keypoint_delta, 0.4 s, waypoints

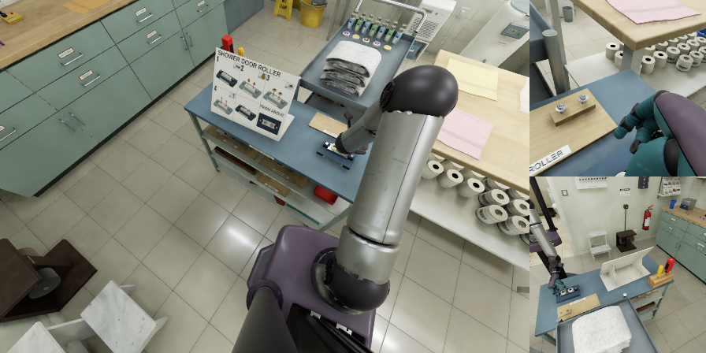R 388 720 520, -4 87 49, 100 0 7, 27, tips 15 18 125, 15 76 125, 6 44 74, -10 40 66, -22 39 60. Base. Camera 1580, 0 90 44, 100 0 0

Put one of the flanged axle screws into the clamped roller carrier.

R502493513495504491504505492t501500499i500500500m500500500r500500499l500500500
